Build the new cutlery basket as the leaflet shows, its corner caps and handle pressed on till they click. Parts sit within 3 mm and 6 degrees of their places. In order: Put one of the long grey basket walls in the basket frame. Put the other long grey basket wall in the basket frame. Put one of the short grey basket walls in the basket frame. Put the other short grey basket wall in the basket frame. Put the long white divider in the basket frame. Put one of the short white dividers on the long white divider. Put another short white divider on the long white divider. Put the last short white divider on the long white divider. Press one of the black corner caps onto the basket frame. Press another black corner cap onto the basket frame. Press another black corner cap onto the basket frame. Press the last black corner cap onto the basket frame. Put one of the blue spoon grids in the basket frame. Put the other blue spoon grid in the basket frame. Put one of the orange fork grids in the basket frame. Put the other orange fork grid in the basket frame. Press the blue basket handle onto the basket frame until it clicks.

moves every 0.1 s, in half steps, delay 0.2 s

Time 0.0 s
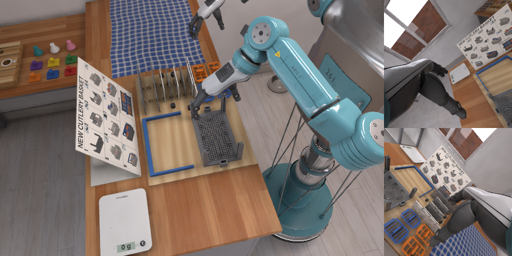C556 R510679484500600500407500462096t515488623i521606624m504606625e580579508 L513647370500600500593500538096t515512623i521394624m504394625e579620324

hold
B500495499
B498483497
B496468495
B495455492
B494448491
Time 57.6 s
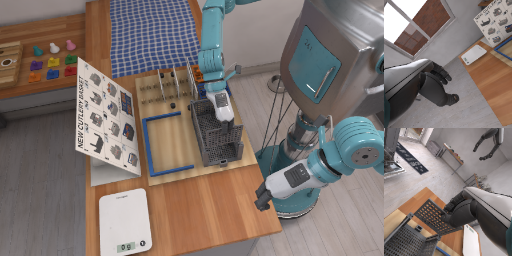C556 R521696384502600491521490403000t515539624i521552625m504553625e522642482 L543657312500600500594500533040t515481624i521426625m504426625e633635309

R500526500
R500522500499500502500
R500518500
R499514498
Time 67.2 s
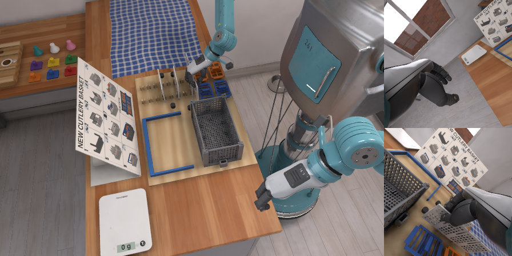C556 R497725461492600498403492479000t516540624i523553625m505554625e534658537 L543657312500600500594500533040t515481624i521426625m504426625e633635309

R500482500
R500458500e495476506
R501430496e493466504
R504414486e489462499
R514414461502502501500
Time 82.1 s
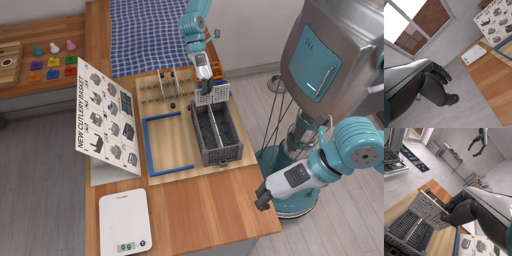C556 R506694424502600491520491402000t516540624i523553625m504553625e522638517 L543657312500600500594500533040t515481624i521426625m504426625e634634309

hold
R500502500
R498514501
R499530502498500501500
R499542502
R499544502498502501500
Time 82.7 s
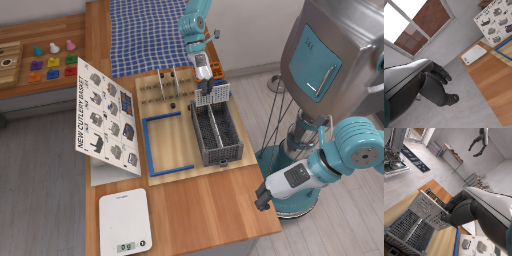C556 R506696424502600491520490403000t516540624i523553625m504553625e522640517 L543657312500600500594500533040t515481624i521426625m504426625e634634309

R498536501
R500526500
R500520500
R500516500
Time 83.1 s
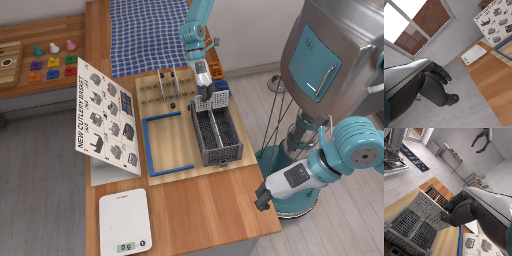C556 R506704425502599490520489403000t516540624i523553625m504553625e523645517 L543657312500600500594500533040t515481624i521426625m504426625e634634309

R500510500
R500506500
R500504500
hold
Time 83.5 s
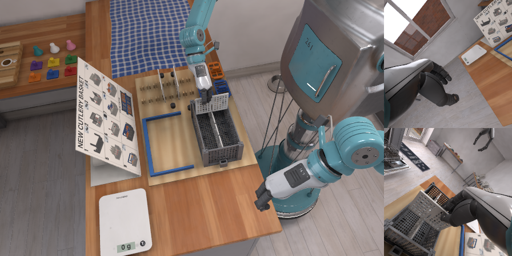C556 R506707425502599490520489403000t516540624i523553625m504553625e523646517 L543657312500600500594500533040t515481624i521426625m504426625e634634309

hold
hold
R500514500
R500530500i497486494m500492497
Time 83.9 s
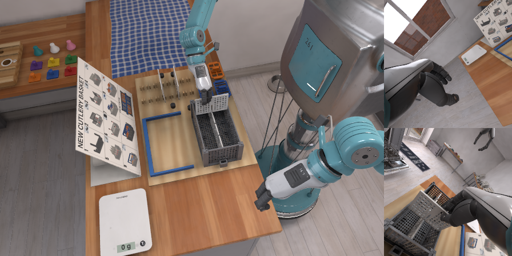C556 R506707425502599490520489403000t516540624i523553625m504553625e523646517 L543657312500600500594500533040t515481624i521426625m504426625e634634309

R500538500e500516492
R499536498e499512490
R500526500
R500518500
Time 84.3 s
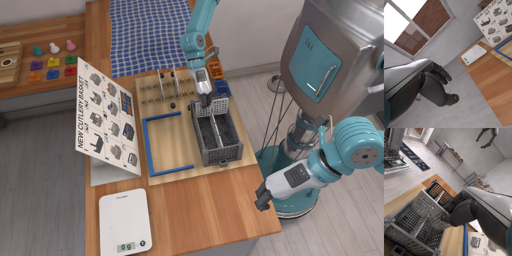C556 R506714424502599490520489403000t516540624i521553625m504553625e523649515 L543657312500600500594500533040t515481624i521426625m504426625e634635309

R500512500
R500508500500498500500
R500504500
hold
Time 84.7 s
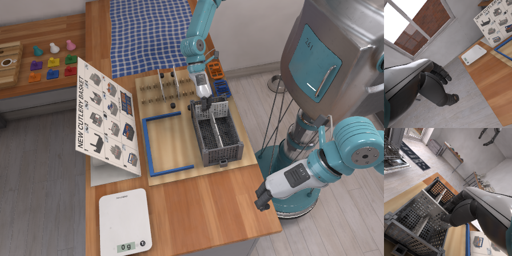C556 R506717424502599490520489403000t516540624i521553625m504553625e523651515 L543657312500600500594500533040t515481624i521426625m504426625e634634309

hold
R500500500
R500504500500494500500
R499506498500486500500
R501508498
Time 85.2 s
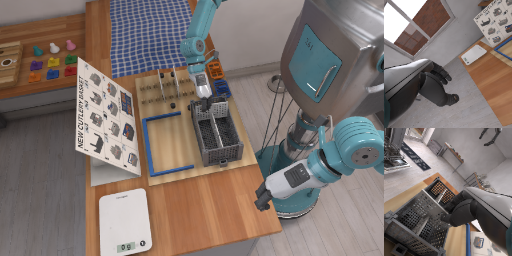C556 R506718424502599490522489403000t516540624i521553625m504553625e523651515 L543657312500600500594500533040t515481624i521426625m504426625e634634309

R500510500500496500500
R500512500
R500512500
R500500500
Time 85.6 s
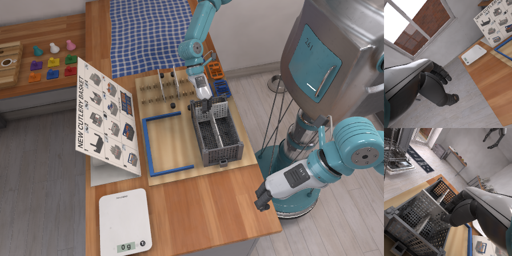C556 R506719424502599489527489404000t516540624i521553625m504553625e523653513 L543657312500600500594500533040t515481624i521426625m504426625e634634309

hold
hold
hold
R502500501
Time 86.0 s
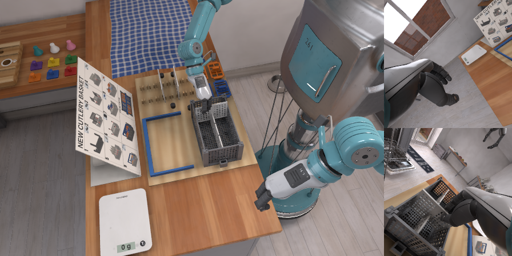C556 R506719424503599490527489404000t516540624i521553625m504553625e523653513 L543657311500600500594500533040t515481624i521426625m504426625e634635309

hold
hold
R500496500
R500492500t501521492m501493496
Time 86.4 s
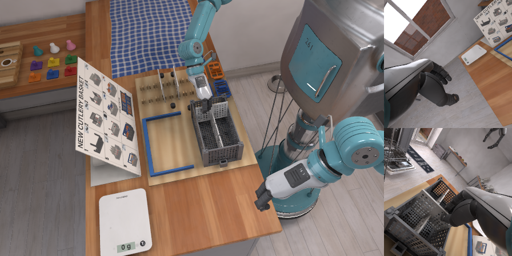C556 R506719424503599490527489404000t516540624i521553625m504553625e523653513 L543657312500600500594500533040t515481624i521426625m504426625e634634309

R500490500
R500492500
R500494500
hold
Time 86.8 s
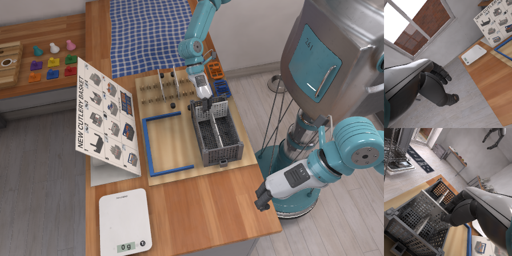C556 R506717424503599490527489404000t516540624i521553625m504553625e523652514 L543657312500600500594500533040t515481624i521426625m504426625e634634309

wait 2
R500502500
R500508500502502499500
R500510500504504499500
R500510500
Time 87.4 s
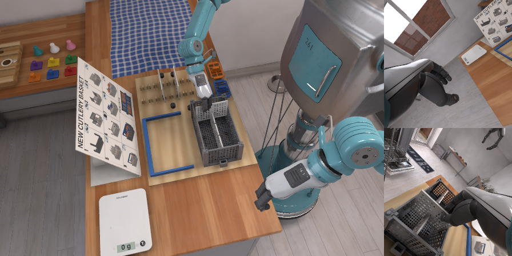C556 R506717424503599490527489404000t516540624i521553625m504553625e523652513 L543657312500600500594500533040t515481624i521426625m504426625e634634309

R499510498
R502512499
R500510500
R500510500
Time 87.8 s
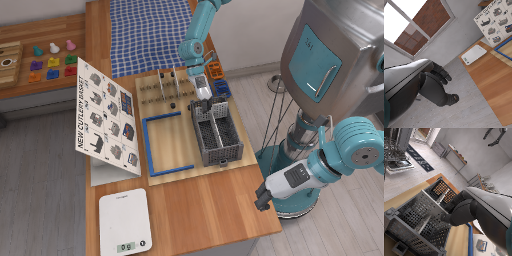C556 R506720424503600491525491404000t516540624i521553625m504553625e523653513 L543657312500600500594500533040t515481624i521426625m504426625e634634309

R500510500
R500510500
R500510500
R500510500
